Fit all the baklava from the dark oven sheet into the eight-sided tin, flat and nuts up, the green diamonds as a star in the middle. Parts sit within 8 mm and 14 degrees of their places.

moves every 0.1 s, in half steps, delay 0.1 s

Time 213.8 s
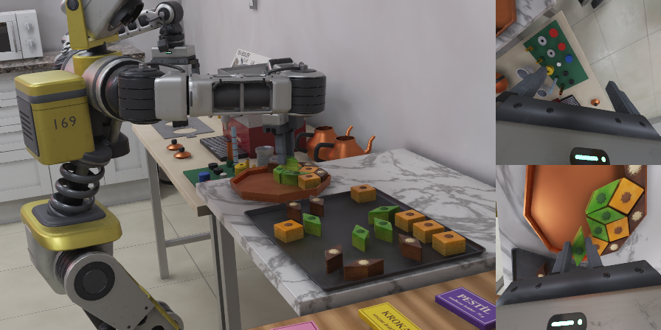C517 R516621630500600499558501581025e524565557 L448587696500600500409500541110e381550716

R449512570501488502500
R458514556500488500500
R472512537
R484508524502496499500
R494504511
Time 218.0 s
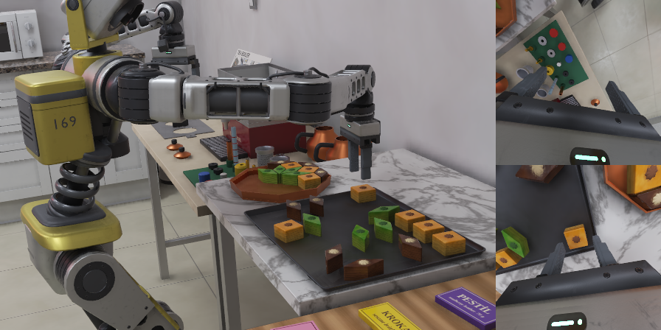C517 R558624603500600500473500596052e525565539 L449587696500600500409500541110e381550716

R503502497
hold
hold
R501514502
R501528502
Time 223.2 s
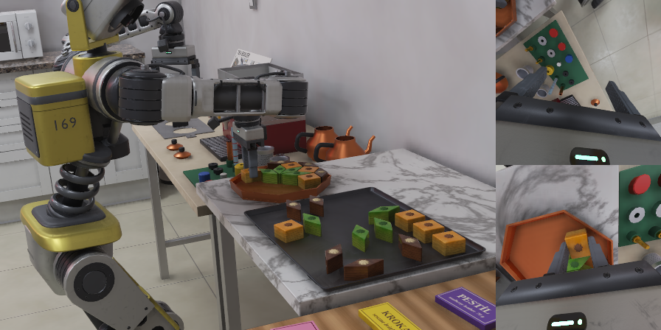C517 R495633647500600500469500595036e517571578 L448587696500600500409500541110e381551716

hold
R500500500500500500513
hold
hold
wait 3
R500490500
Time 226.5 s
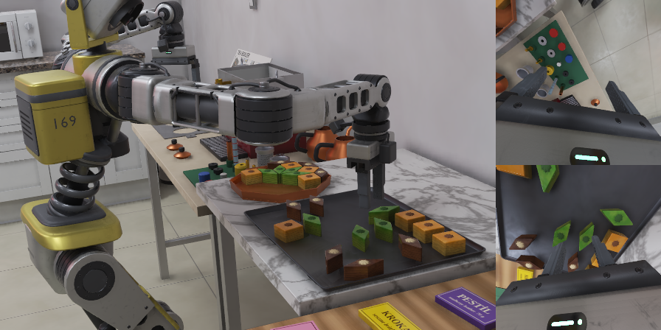C517 R556620545500600500561500579049e505562495 L448587696500600500409500541110e381550716

R548514420500522500500
R537516437500518500500
R526516457497514499500
R516512474497508499500
R506506489
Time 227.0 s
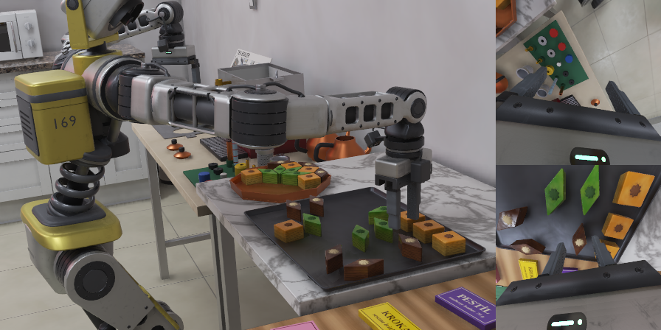C517 R566624528500600500574500568049e503562494 L448587696500600500409500541110e381550716

hold
R500500500
hold
R501502502500500500490
R501512502
R500524500500502500500
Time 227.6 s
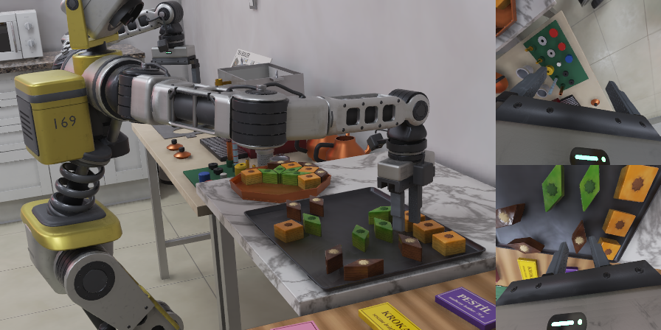C517 R566625527500600500574500567039e503562494 L448587696500600500409500541110e381550716

R500532500
R500534500
R500528500
R499520498
R500510500
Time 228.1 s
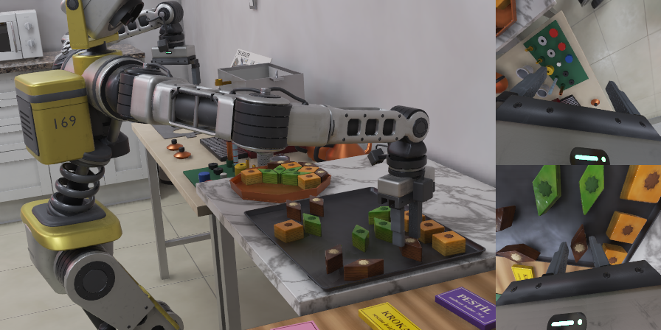C517 R566633527500600500574500567039e504564494 L449587696500600500409500541110e381550716

R500504500
hold
hold
R500500500500500500484
hold
hold
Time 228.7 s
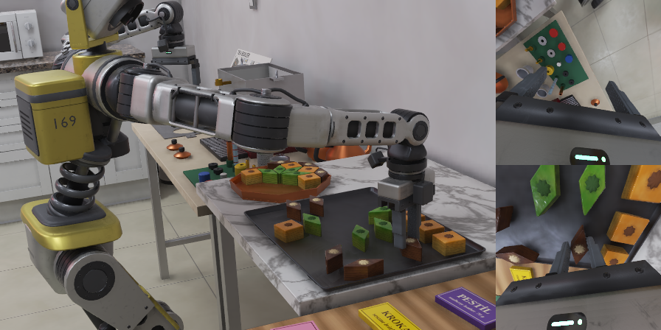C517 R566634527500600500574500567029e504564495 L448587696500600500409500541110e381550716

hold
hold
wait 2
R500490500500500500496
R500476500500500500508
R499460503
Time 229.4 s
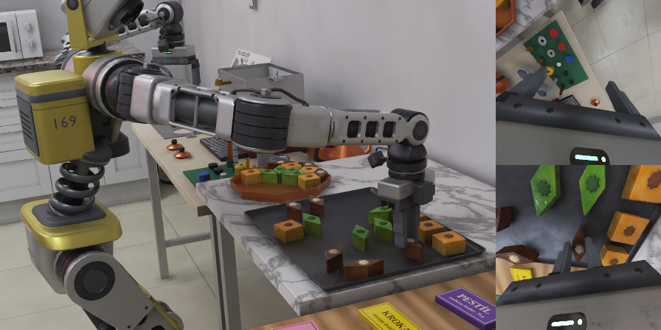C517 R566633527500600500574500567025e504564495 L449587696500600500409500541110e381550716

R496448510
R485450532500502500500
R471462557500506500500e502488499
R459476579500512500500e509490507
R453484592501520502500e514494514
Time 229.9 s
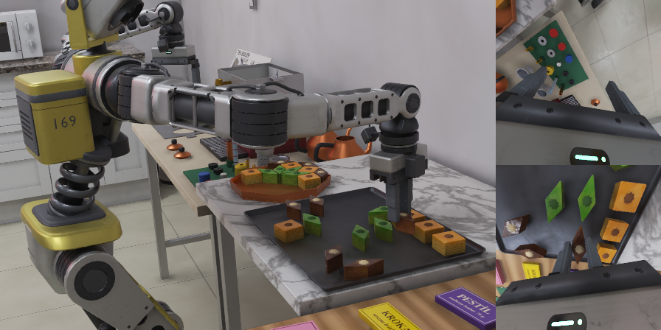C517 R563622534500600499576500565025e503562494 L448587696500600500409500541110e381550716

R449492598501524502500
R449498598500528500500
R449500598500530500500
R449500598503530501500
R449500598503530501500
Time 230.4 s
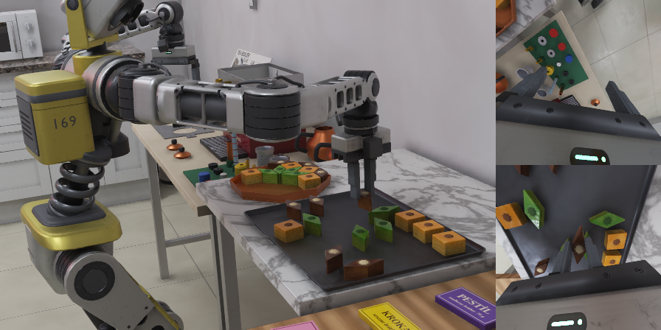C517 R550619559500600499588500547025e509562500 L448587696500600500409500541110e381550716

R449500598500530500500
R449500598500530500500e537498560
R449502598500530500500
R449500598502530499500
R447500599502528499500
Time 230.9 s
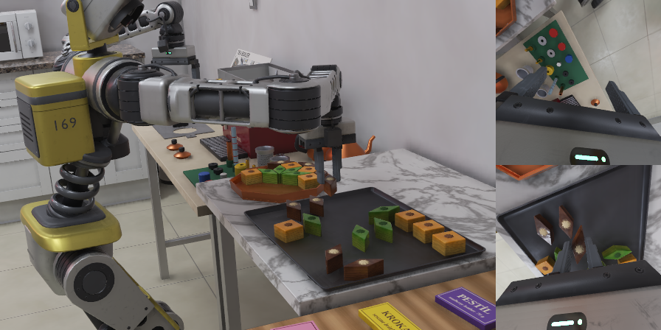C517 R536620585500600499598500522025e518562515 L448587696500600500409500541110e381551716

R449500598501528502500
R450500600501530502500
R449500598500530500500
R449500598500530500500
R449500598502530499500
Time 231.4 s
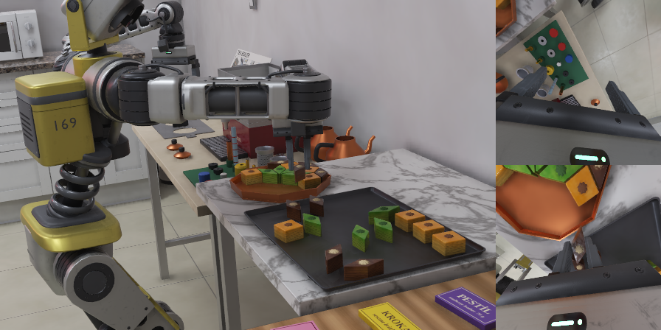C517 R523620611500600499600500495025e525564540 L449587696500600500409500541110e381551716

R449500598502530499500
R449500598502530499500
R449500598500528500500
R449502598500528500500
R452506595502528499500
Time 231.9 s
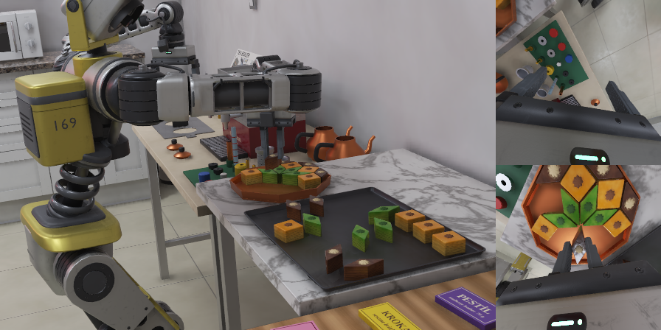C517 R509620638500600499595500469025e522565567 L448587696500600500409500541110e381551716

R458512582502526499500
R465514568502520499500
R476512547500514500500
R485510528500508500500
R494506511
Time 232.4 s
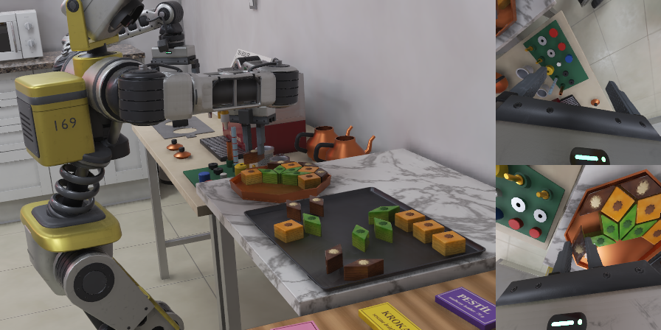C517 R499622658500600499586500450025e513567587 L448587696500600500409500541110e381551716

R499502503502502499500
R500498500
hold
hold
R500500500
R500506500
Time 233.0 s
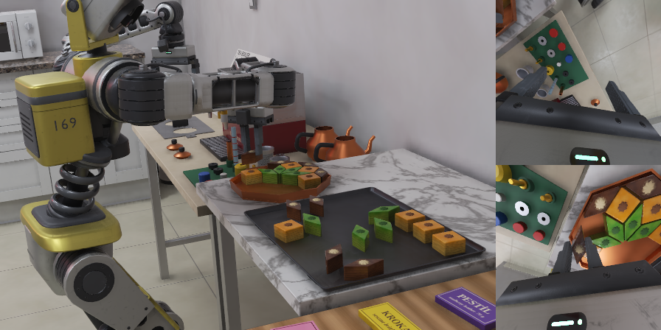C517 R498623659500600500585500448025e512567588 L448587696500600500409500541110e381551716

R500516500
R500526500
R500532500
R500532500500496500500
R497528499500492500500
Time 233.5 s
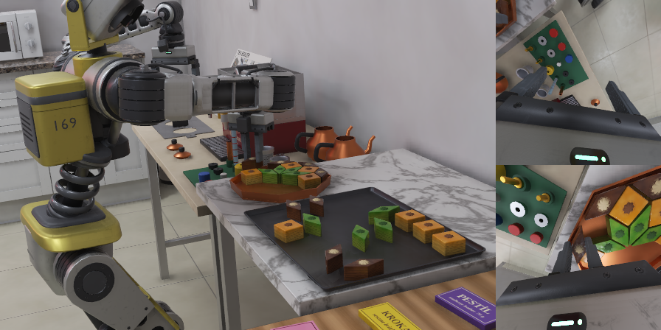C517 R498630659500600500586500449025e512570588 L448587696500600500409500541110e381551716

R496522500500490500500
R497516499500492500500
R499510498
R500504500
hold
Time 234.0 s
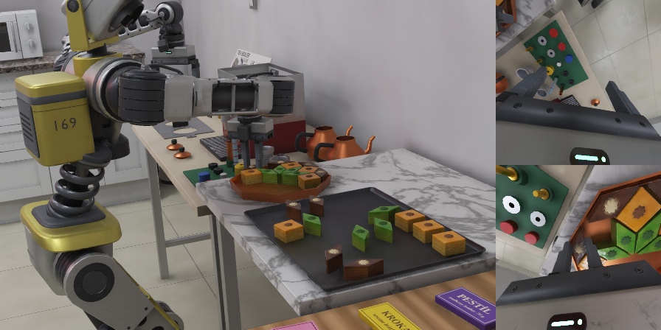C517 R497633659500600500589500453025e511572588 L448587696500600500409500541110e381551716

hold
R500502500500500500527
hold
hold
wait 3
R500488500
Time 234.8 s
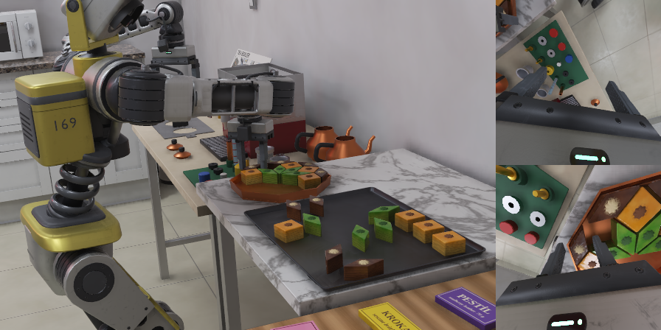C517 R497634659500600500589500454052e511572588 L448587696500600500409500541110e381551716

R502476499
R507460491
R515452479500498500500
R533452459500492500500
R550462437500488500500
